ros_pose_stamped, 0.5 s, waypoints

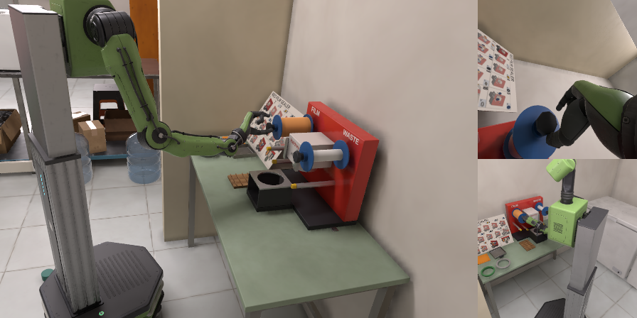R 615 -328 287, 93 -37 0, 27 69 67, 33, tips 13 11 124, 15 76 126, 6 43 74, -10 40 66. Base. Camera -341 -1272 775, 59 68 -44, 78 -62 8
pose: {position: {x: 0.6145, y: -0.3280, z: 0.2868}, orientation: {x: 0.374, y: 0.601, z: 0.125, w: 0.696}}
gripper: {position: 0.0334}
thumb: {thumb_x: 0.0129, thumb_y: 0.0115, thumb_z: 0.1244}
index: {index_x: 0.0150, index_y: 0.0764, index_z: 0.1256}
middle: {middle_x: 0.0065, middle_y: 0.0432, middle_z: 0.0741}
ring: {ring_x: -0.0099, ring_y: 0.0403, ring_z: 0.0662}
base: {forward: 0.0000, left: 0.0000, turn_left: 0.000}

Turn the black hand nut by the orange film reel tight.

pose: {position: {x: 0.6162, y: -0.3216, z: 0.2857}, orientation: {x: 0.377, y: 0.598, z: 0.124, w: 0.696}}
gripper: {position: 0.0220}
thumb: {thumb_x: 0.0164, thumb_y: 0.0184, thumb_z: 0.1242}
index: {index_x: 0.0151, index_y: 0.0781, index_z: 0.1256}
middle: {middle_x: 0.0065, middle_y: 0.0432, middle_z: 0.0742}
ring: {ring_x: -0.0099, ring_y: 0.0403, ring_z: 0.0663}
base: {forward: 0.0000, left: 0.0000, turn_left: -0.001}
